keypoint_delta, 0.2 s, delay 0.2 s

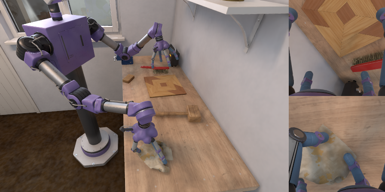R 5 736 475, 1 100 -1, 70 0 72, 55, tips 0 -37 179, 145 0 159, 0 37 178, -144 0 160. L 178 565 1161, 29 93 -22, -94 23 -26, 195, tips 0 110 179, 110 0 179, 0 -110 179, -110 0 179. Camera 754, 1 63 78, 100 -1 0

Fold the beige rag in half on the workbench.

R482505523482500517515500488t500498501i502500499m501502501r497500497 L500500500i500500500m500500500r500500500
